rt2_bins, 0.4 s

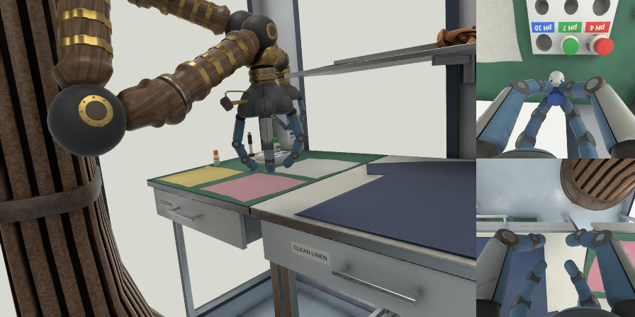R 379 -220 930, 0 0 -100, 41 91 0, 55, tips 0 -37 179, 37 0 179, 0 37 179, -37 0 179. L 766 437 936, 7 -3 -100, -91 41 -8, 23, tips 0 21 177, 21 1 178, 0 -21 177, -21 1 178. Base. Camera 70 -956 1083, 30 94 -17, 94 -32 -11

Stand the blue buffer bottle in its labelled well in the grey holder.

0 128 128 128 128 128 128 184 128 128 128 128 128 128 128 128 128 128 128 128 100 95 128 128 128 128 245 128 128 128 128 128 128 128 128 128 128 128 128 128 128 128
